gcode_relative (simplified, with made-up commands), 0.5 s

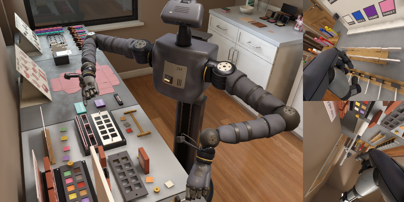R 510 -216 404, 65 54 54, 33 43 -84, 72, tips 15 -12 123, 15 106 124, 6 44 74, -10 40 66, -21 39 60. L 538 329 164, 0 0 -100, -99 -17 0, 10, tips 17 -29 106, 17 -65 108, 6 -44 74, -10 -40 66, -22 -39 59. Base. Camera 1162 559 1019, -69 -46 -56, -56 83 1

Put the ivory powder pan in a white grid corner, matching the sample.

T1 G91 G1 X34.8 Y35.9 Z-36.4 A53.7 B35.8 C10.1 S71.7
T2 G91 G1 X0.0 Y0.0 Z0.0 A0.0 B0.0 C0.0 S10.1
